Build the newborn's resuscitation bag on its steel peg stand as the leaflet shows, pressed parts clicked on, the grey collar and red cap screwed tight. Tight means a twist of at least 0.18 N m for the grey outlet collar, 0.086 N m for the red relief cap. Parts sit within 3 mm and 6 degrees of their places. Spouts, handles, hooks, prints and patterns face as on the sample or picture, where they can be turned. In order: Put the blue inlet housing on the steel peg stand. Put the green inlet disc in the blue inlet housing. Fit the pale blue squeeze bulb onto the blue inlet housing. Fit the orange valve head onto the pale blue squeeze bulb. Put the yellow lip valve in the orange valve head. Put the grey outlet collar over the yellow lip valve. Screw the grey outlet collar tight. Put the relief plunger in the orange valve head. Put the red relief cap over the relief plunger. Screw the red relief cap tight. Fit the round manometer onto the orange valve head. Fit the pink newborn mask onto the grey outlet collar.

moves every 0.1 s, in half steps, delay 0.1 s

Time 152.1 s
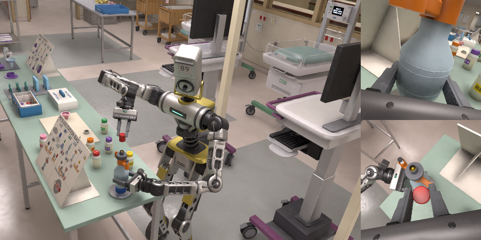C527 R460717608499579439400500501029e422682699 L455765598410509544544500590070e571766600

R527498454497486499500
R516500473497492499500
R509500485500496500500
R505500491
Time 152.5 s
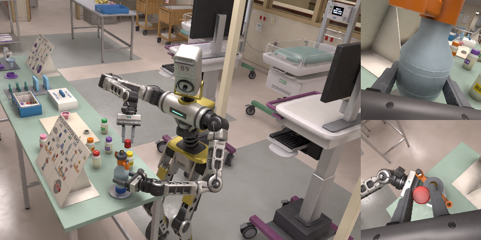C527 R466717599505579439400500492029e424683692 L455765598410509544544500590070e571766600

R503500497500498500500
hold
hold
hold
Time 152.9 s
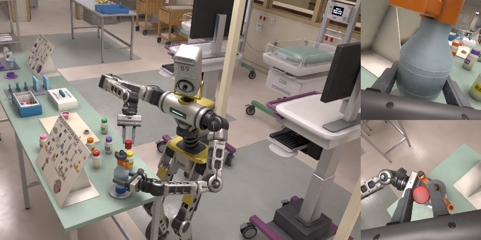C527 R466717598506579439400500491029e425683692 L455765598411509544544500590070e571766600

R502506479
R502512457
R505518438
R505520434
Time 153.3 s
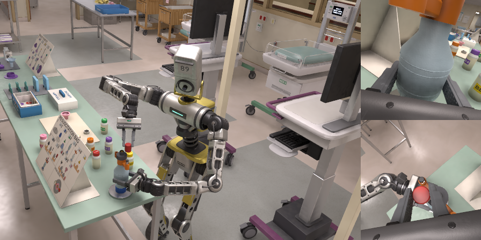C527 R467720590506579440400500491029e427684685 L455765598410509544544500590070e571766600

R504524452
R502526475
R499518489
hold
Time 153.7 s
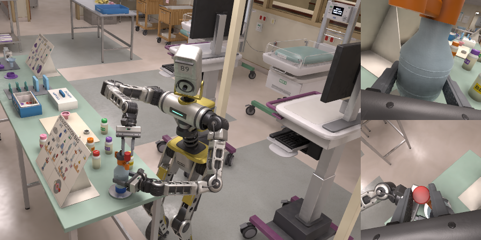C527 R467725582506579439400500491029e430687679 L455765598411509544544500590070e571766600

hold
hold
R501506502
R501514502
R501518502
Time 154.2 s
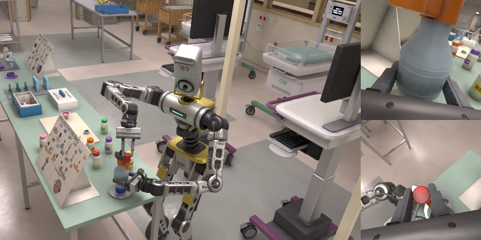C527 R468726583506579439400500491029e429687679 L455765598411509544544500590070e571766600

R498516501
R498516501
R500516500
hold
